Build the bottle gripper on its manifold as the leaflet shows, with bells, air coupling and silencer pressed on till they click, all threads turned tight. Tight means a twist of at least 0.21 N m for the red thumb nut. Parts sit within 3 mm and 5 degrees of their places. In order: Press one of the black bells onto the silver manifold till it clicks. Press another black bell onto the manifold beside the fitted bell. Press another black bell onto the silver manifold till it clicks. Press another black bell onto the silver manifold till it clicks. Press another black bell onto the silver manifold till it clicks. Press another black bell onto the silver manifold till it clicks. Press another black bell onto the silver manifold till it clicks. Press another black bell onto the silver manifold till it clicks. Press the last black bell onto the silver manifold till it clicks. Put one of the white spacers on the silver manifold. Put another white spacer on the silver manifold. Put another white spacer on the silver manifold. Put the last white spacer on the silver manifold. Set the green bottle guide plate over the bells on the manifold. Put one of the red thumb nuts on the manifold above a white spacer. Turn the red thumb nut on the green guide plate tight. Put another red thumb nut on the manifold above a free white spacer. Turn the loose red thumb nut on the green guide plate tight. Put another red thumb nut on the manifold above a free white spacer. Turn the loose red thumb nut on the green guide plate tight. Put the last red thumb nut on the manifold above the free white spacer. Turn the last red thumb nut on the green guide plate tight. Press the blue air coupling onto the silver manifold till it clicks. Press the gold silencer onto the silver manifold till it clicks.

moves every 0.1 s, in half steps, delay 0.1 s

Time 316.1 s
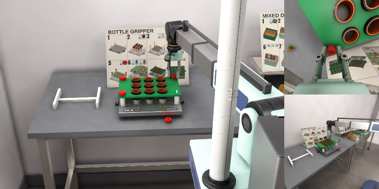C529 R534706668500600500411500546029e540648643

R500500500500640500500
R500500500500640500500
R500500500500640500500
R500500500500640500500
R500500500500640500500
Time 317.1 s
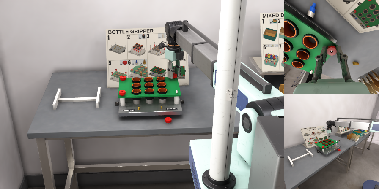C529 R534706668500600500584500555029e540649643

R500500500500640500500
R500500500500640500500
R500500500500640500500
R500500500500640500500
R500500500500640500500
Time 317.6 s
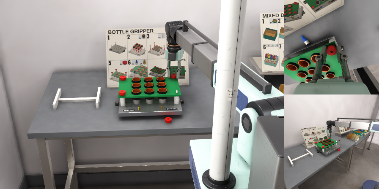C529 R534706668500600500589500455029e541649643

R500500500500640500500
R500500500500640500500
R500500500500640500500
R500500500500642500500
R500500500500642500500
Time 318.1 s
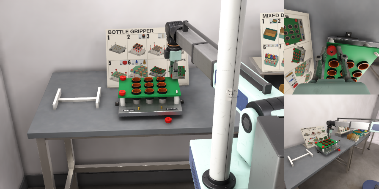C529 R534706668500600500506500400029e541649643

R500500500500640500500
R500500500500640500500
R500500500500632500500
R500500500500594500500
R500500500500550500500
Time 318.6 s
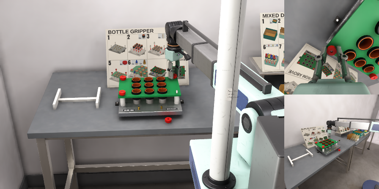C529 R534706668500600500418500442029e540649643

hold
hold
hold
R500500500500500500510
R500500500500500500508
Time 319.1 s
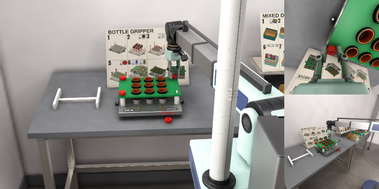C529 R534706668500600500411500454029e540649643

hold
hold
R500500500500492500500
R500500500500454500500
R500500500500410500500
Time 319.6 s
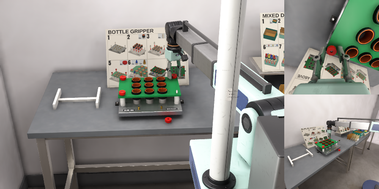C529 R534706668500600500413500451037e540649643

R500500500500376500500
R500500500500364500500
R500500500499360498500
R500500500499360498500
R500500500500360500500
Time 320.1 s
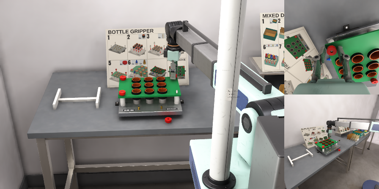C529 R534706668500600500485500401037e540649643

R500500500500360500500
R500500500500360500500
R500500500500360500500
R500500500500360500500
R500500500500360500500
